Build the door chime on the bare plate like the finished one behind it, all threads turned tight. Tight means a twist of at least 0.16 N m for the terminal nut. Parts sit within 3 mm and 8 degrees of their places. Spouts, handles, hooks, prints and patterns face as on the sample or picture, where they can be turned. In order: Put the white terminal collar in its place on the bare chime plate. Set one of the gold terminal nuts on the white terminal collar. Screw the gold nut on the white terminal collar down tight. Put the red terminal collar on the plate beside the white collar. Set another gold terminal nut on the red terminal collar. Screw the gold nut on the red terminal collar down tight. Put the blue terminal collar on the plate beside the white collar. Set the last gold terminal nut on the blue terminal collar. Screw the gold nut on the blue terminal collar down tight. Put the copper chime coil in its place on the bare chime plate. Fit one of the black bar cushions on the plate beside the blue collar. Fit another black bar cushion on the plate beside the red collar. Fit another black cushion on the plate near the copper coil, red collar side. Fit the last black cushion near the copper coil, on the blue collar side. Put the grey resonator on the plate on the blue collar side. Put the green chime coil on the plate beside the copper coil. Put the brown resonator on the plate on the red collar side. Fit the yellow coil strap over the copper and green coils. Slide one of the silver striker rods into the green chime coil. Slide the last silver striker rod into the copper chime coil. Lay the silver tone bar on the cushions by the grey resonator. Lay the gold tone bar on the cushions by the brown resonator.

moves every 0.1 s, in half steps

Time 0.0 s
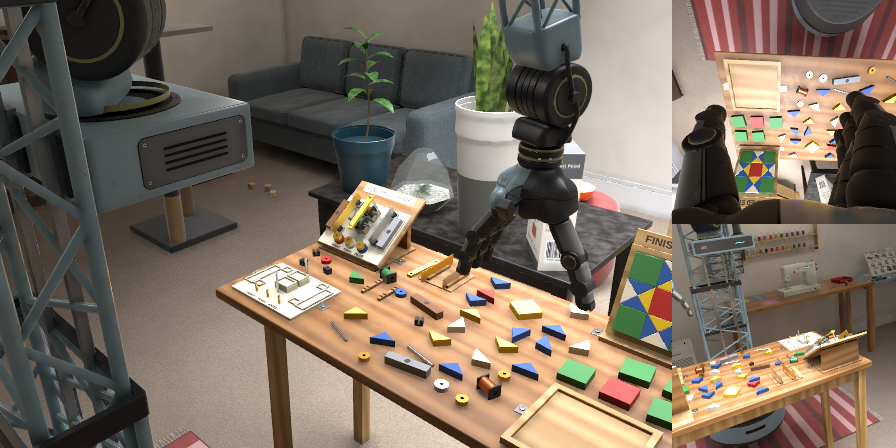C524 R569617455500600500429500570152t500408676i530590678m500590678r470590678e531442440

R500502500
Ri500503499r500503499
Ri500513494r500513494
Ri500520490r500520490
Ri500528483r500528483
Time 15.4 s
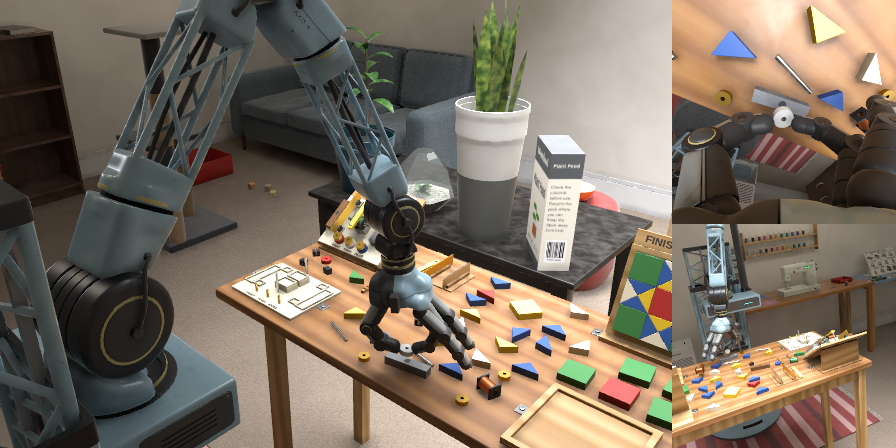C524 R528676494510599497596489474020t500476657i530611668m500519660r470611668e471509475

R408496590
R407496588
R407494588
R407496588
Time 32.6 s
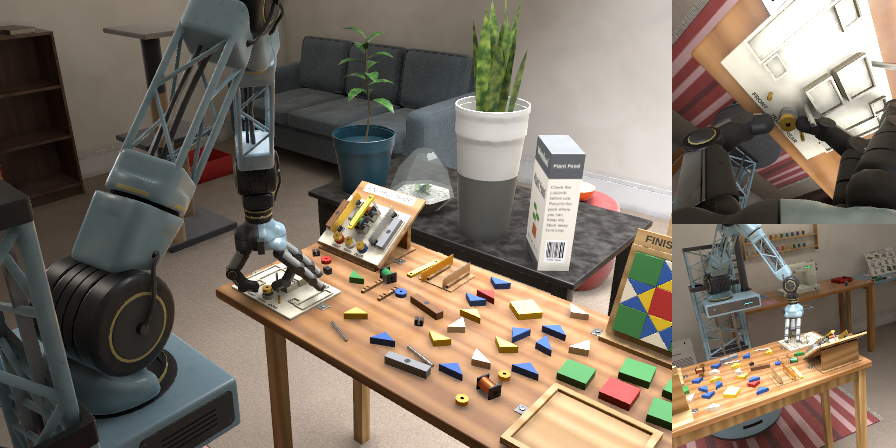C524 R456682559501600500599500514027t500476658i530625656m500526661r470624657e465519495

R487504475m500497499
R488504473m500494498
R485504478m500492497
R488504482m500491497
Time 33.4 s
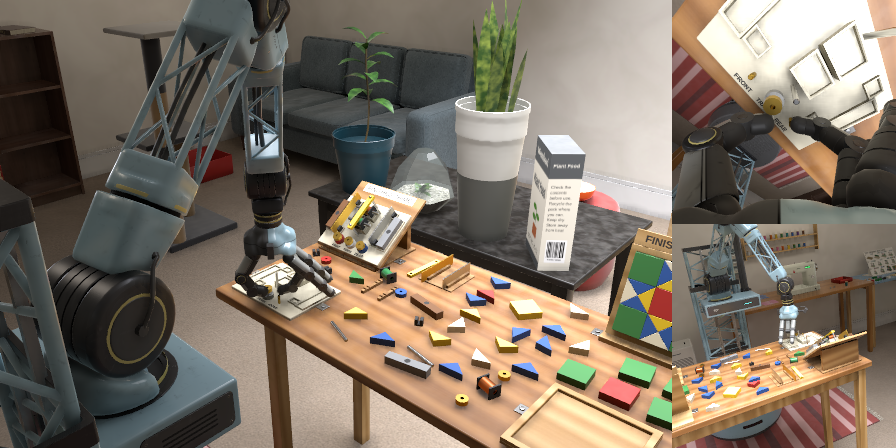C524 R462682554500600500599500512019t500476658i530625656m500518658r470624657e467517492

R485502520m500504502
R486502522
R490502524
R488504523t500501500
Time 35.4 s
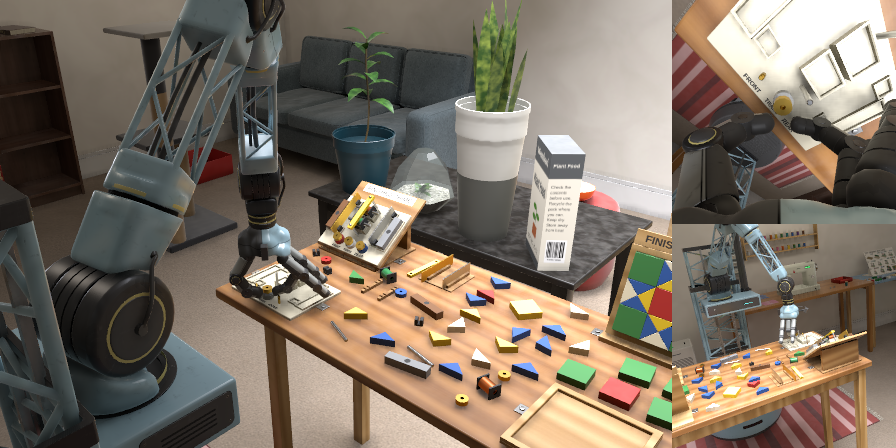C524 R461682554500600500599500512019t500476658i530625657m500518658r470624657e465517492

R511502514m500503502
R485502520m500504502
R487502520m500502501
R490504522
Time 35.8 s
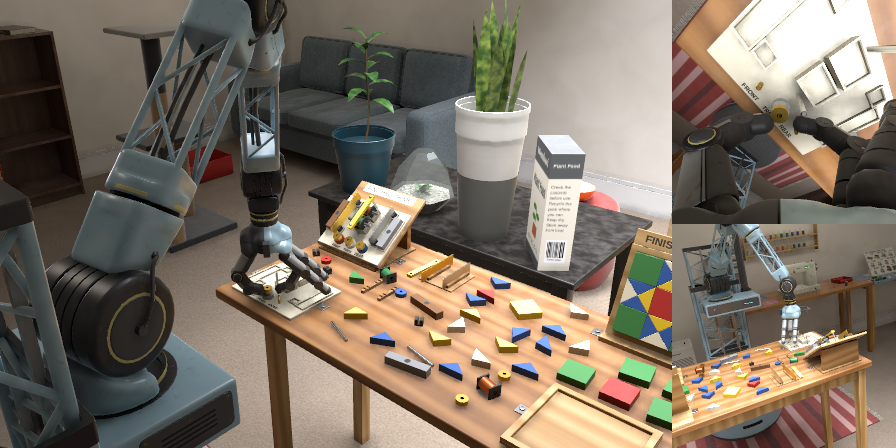C524 R459682557500600500599500512023t500475658i530625657m500522660r470624657e466518494

R488504523500502500500
R486502516
R484502506
R484502493
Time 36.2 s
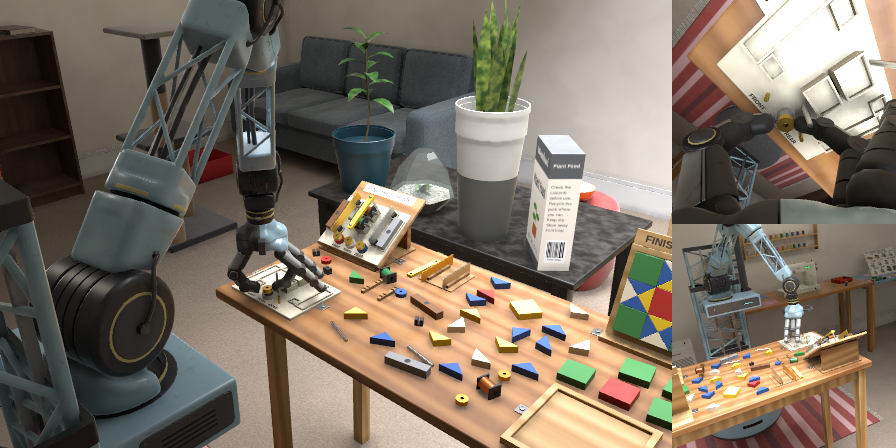C524 R457682560500600500599500511025t500475658i530625657m500524661r470624657e465519496

R484502482
R487502475
R488504473m500495499
R484506478m500493498
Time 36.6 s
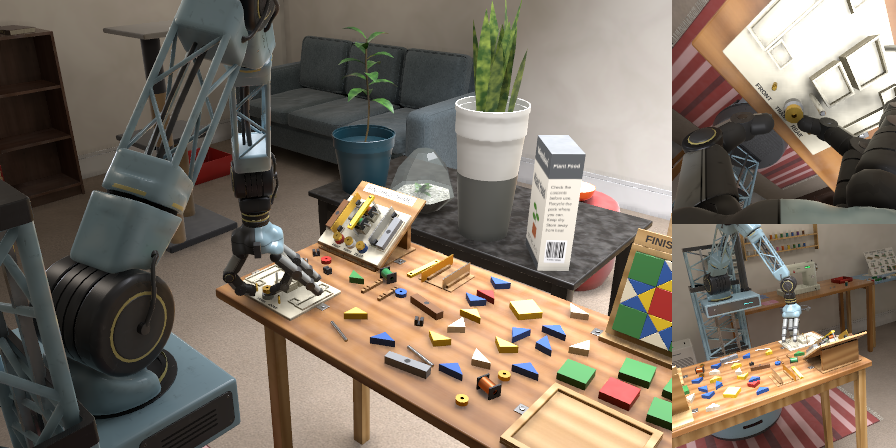C524 R455682555500600500599500511028t500476658i530625657m500527662r470624657e463517494

R488504482m500492497
R523502488m500491497e518488475
R561502496
R552504506m500497499
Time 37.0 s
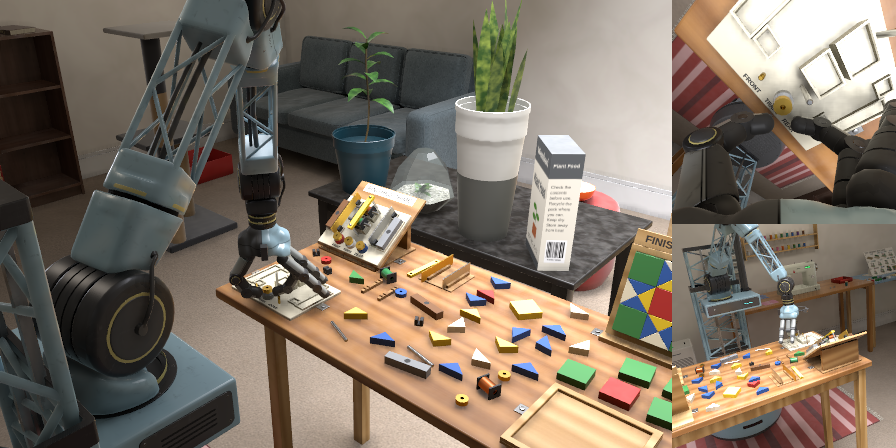C524 R459682553500600500599500511020t500476658i530625657m500519659r470624657e466517492

R513504515m500502501
R485504520m500504502
R486502522
R490502522m500502501
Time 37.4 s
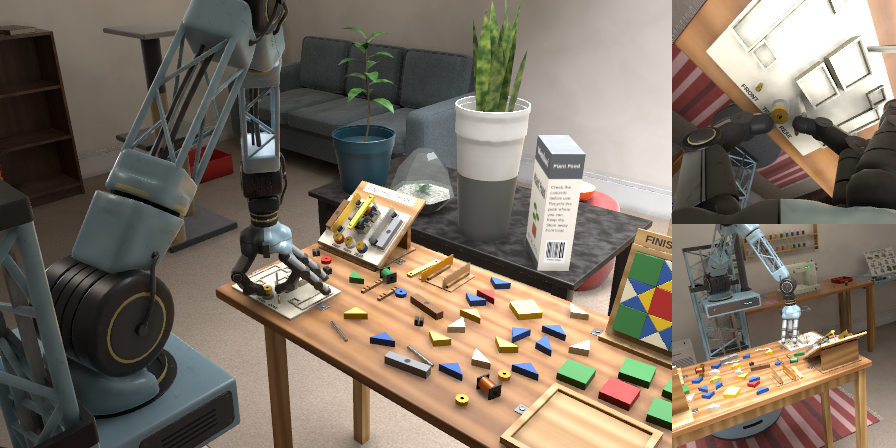C524 R460682557500600500599500512022t500475658i530625657m500521660r470624657e466519494

R488502521500502500500
R486502516m500501500
R483502508t500502499
R482502492
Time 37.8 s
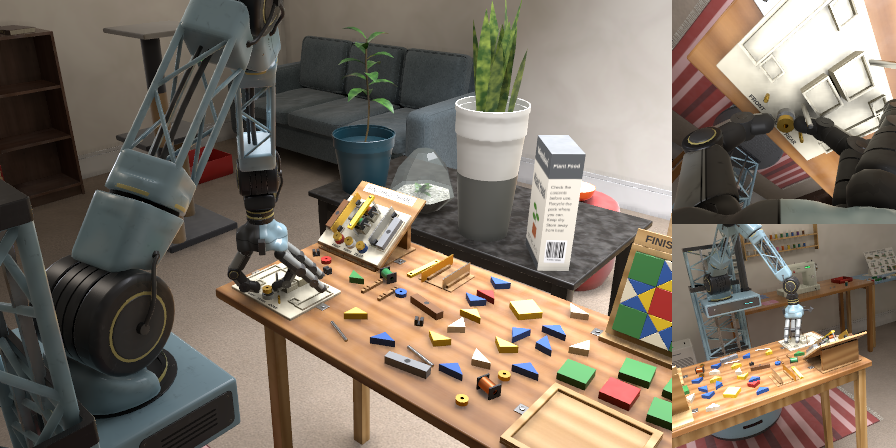C524 R457682560500600500599500511024t500476658i530625657m500523661r470624657e465519496

R483502479t500501500
R487504475m500497499
R488504473m500494498
R485504478t500499500m500492498
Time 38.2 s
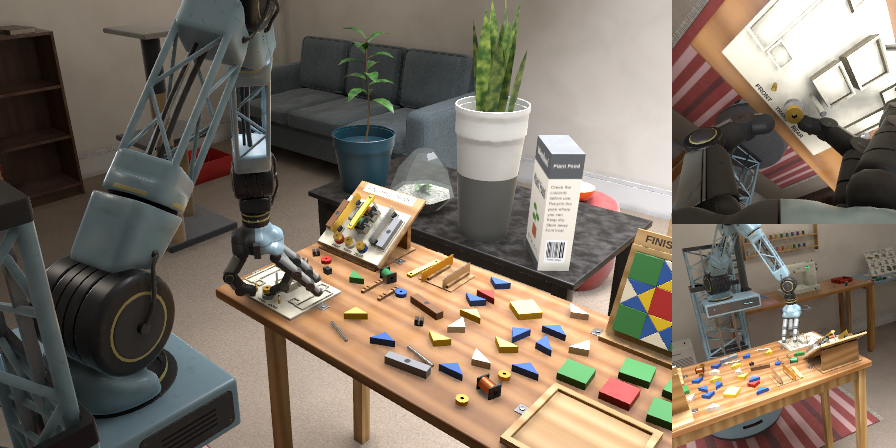C524 R455682556500600500599500511028t500476658i530625657m500527662r470624657e463518495

R488502482m500492497
R525504489m500492497
R561504496m500493497e537494470
R552502506500502500500m500497499e534498478
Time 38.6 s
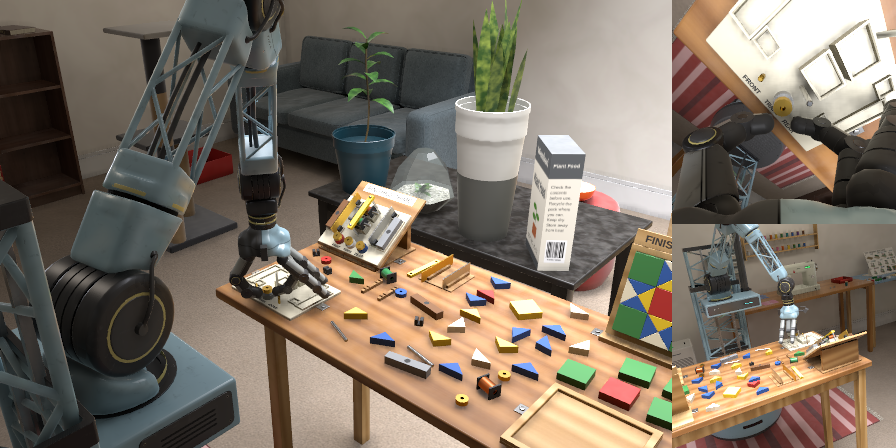C524 R461682554500600500599500511018t500476658i530625656m500517657r470624657e465517493

R511502514m500502501
R485504520m500504502
R486504522
R491502520t500501500m500502501
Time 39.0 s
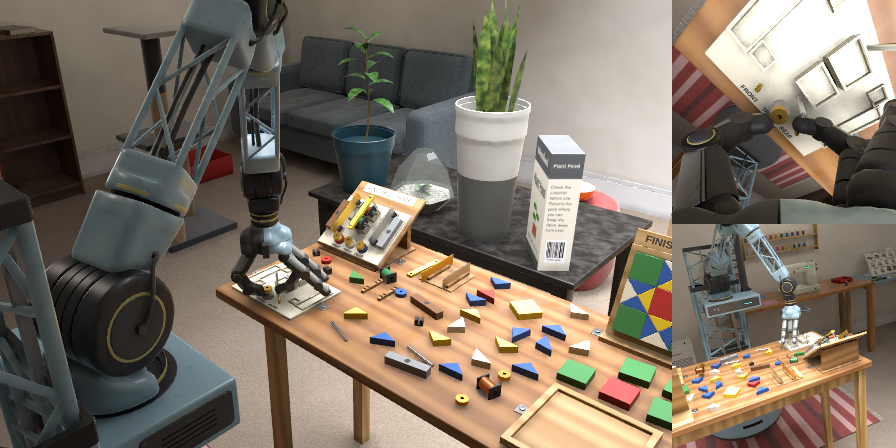C524 R459683557500600500599500510023t500474658i530625657m500521660r470624657e466519494

R488502521
R486502516
R483502508
R482502492m500501500
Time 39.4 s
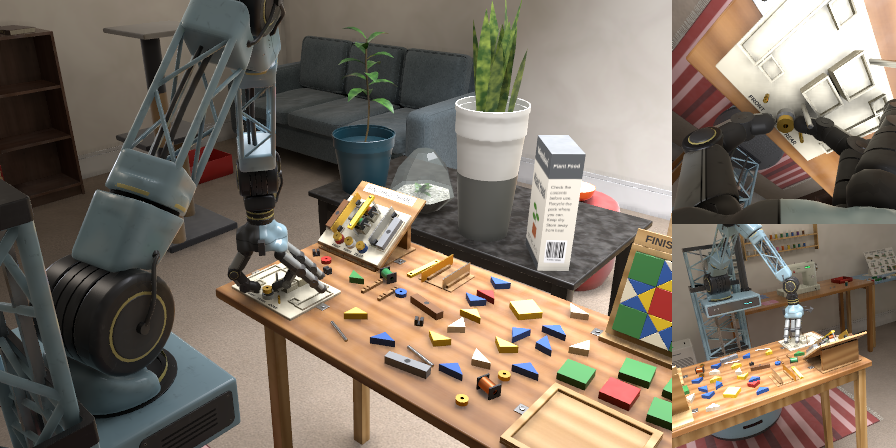C524 R457683560500600500599500510023t500476658i530625657m500522660r470624657e465519496

R483502479
R488504473m500497499
R488504473m500494499
R485504478m500493498
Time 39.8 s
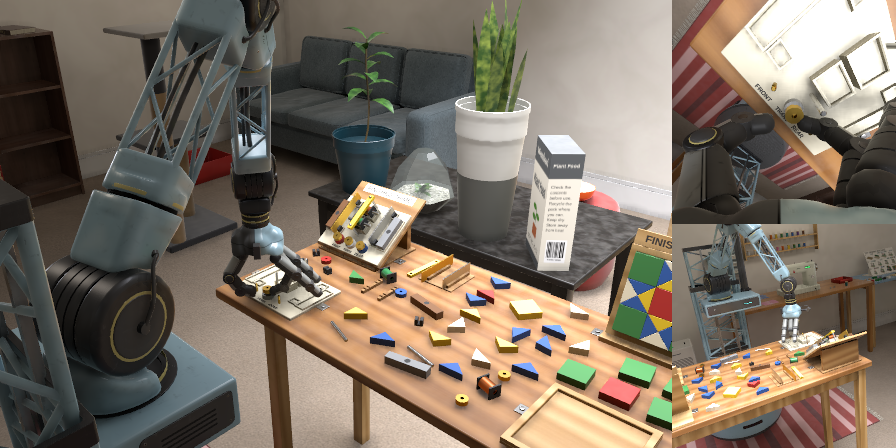C524 R455683555500600500600500510027t500476658i530625657m500527661r470624657e463518495

R482502481m500492498
R485502489m500492497
hold
Rm500496498
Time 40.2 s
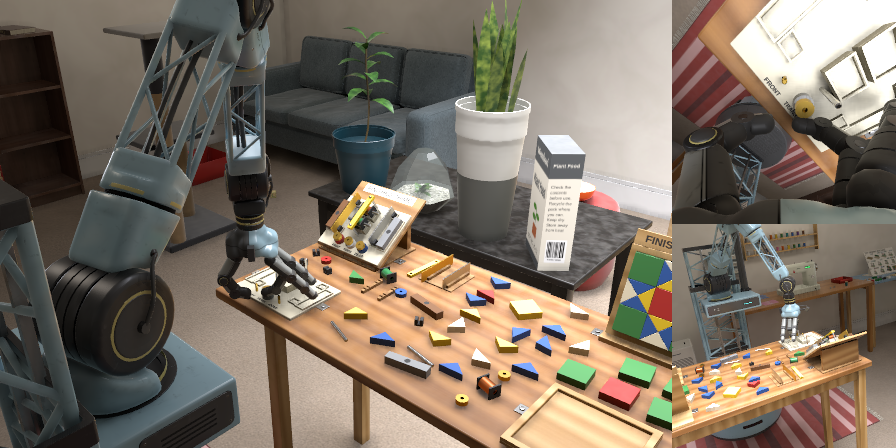C524 R452683553500600500600500510020t500476658i530625657m500520659r470624657e461517494

hold
Rm500499500
R520502500500502500500m500500501
R557500499m500501501
R566500503m500503501
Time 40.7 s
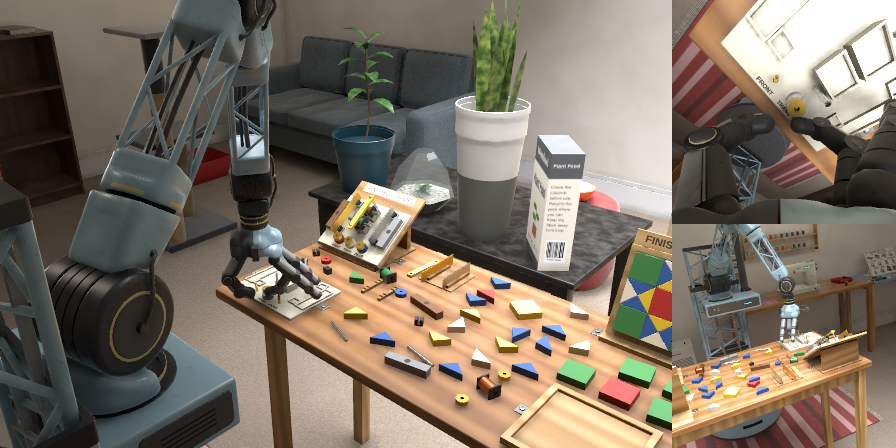C524 R455682553500600500600500509018t500476658i530625657m500518659r470624657e463517493

R535502511m500503501
R499504517m500506503e508498492
R484502521500500500500t500499500m500503501e500498496
R488502523
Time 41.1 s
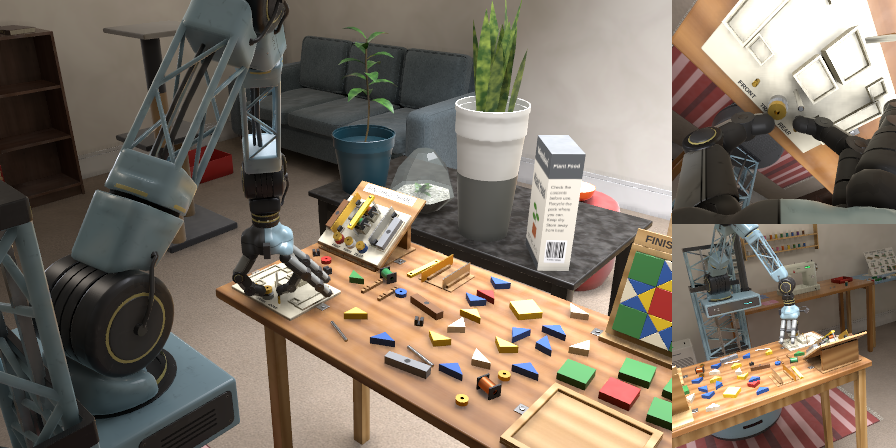C524 R460682556500600500600500509022t500476658i530625656m500521660r470624657e467518493

R487502525
R486502522
R485502513500502500500
R483502499
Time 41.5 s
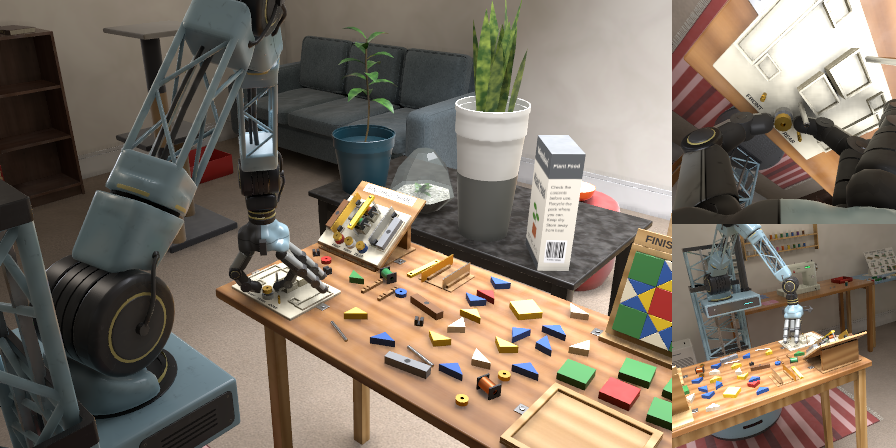C524 R458682560500600500600500509024t500475658i530625656m500522660r470624657e465519495

R482502486
R484504478
R487504475m500496499
R486504476m500494499
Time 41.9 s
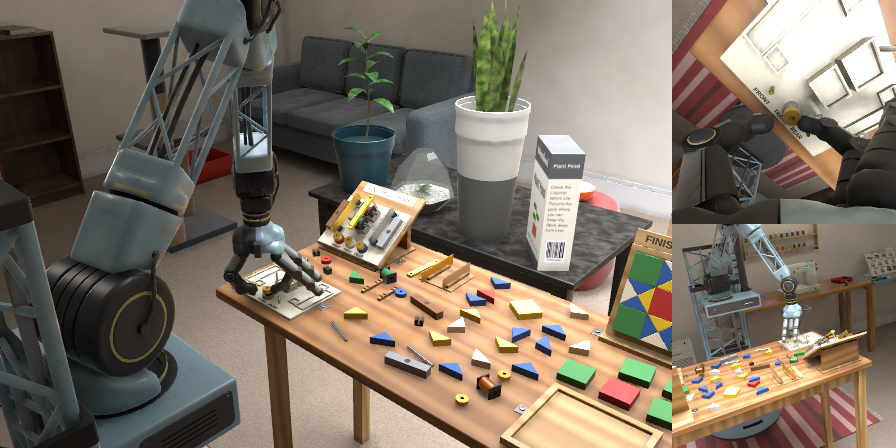C524 R455682557500600500600500508029t500475658i530625656m500527661r470624657e463518495

R483504479m500493498
R503504484m500492497
R545502492m500493497
R560502502m500495498
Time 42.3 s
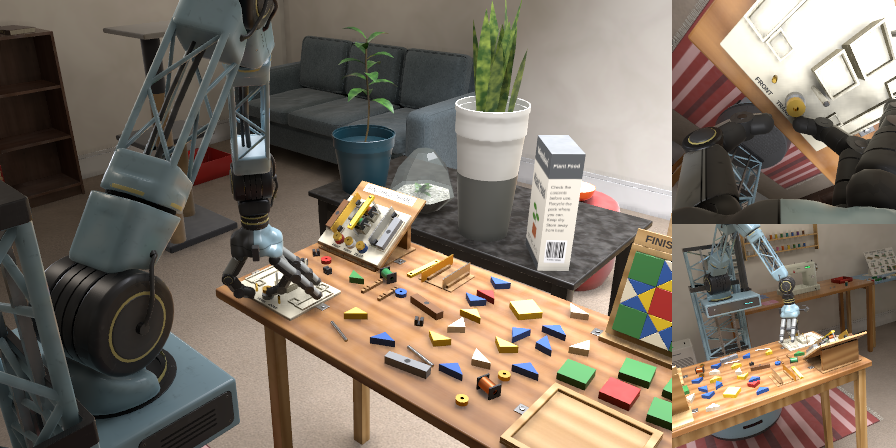C524 R457682553500600500600500508021t500475658i530625657m500520659r470624657e464517493

R533502510m500501501
R499504517m500506503
R484502521
R488502523
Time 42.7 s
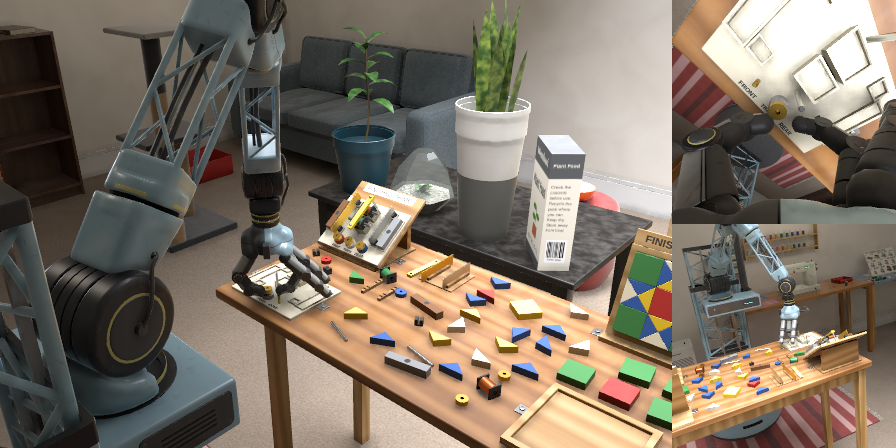C524 R460682555500600500600500508022t500475658i530625656m500520660r470624657e466518494

R490502524500502500500m500501500
R487504520t500502499
R484504512
R483502499
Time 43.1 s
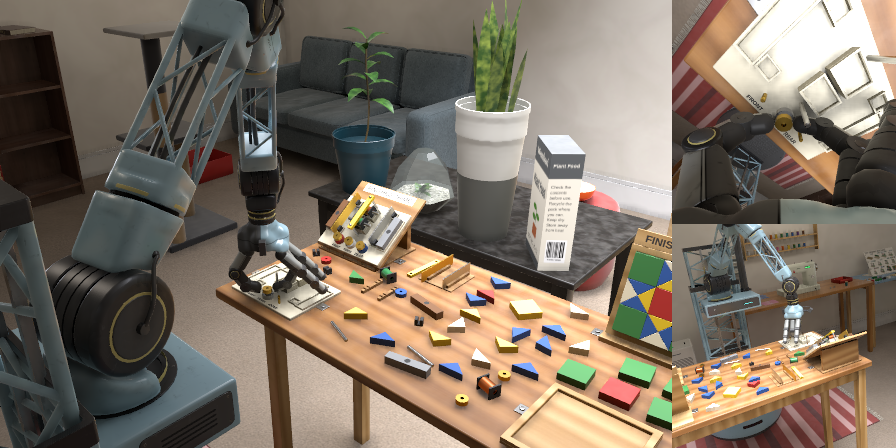C524 R457683560500600500600500508023t500476658i530625656m500522660r470624657e464519496

R485500485e495482481
R486502476
R487504475
R486504476m500494498
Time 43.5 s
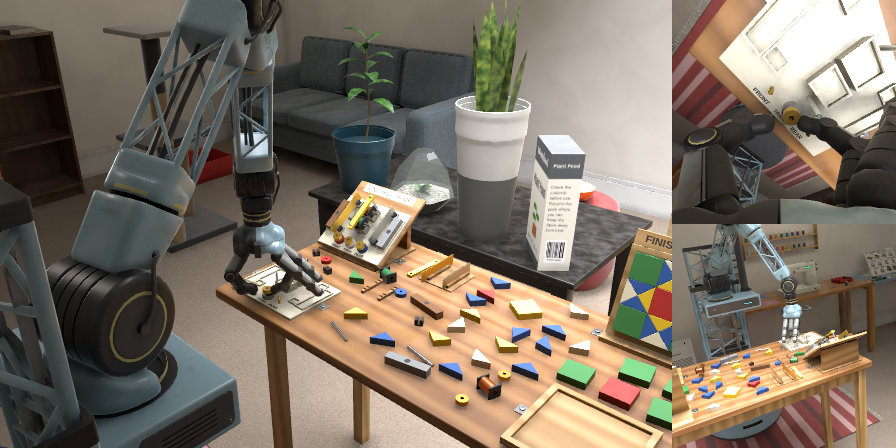C524 R455682556500600500600500508027t500476657i530625656m500527661r470624657e464518495

R482502481m500493498
R503502484t500500501m500492498
R545502492m500493498
R561504501m500495498
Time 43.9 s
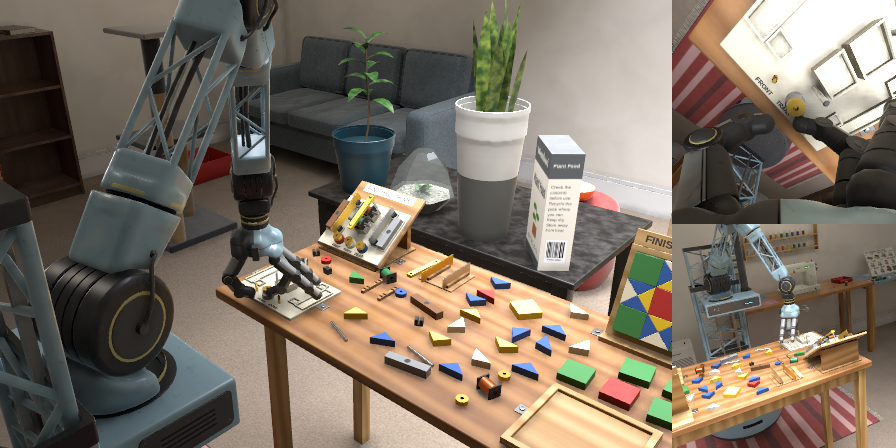C524 R455682553500600500600500508022t500476658i530625657m500521660r470624657e464517493

R535504511m500501500
R497504516500502500500m500506503
R484502521m500505502
R488502523
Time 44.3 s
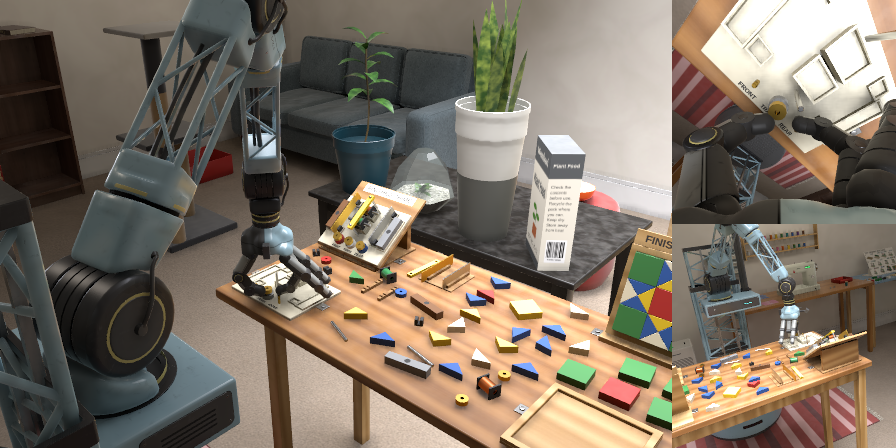C524 R460682556500600500600500507021t500476658i530625656m500521660r470624657e466518494

R490502524t500500499
R487502520
R483504514
R482504501
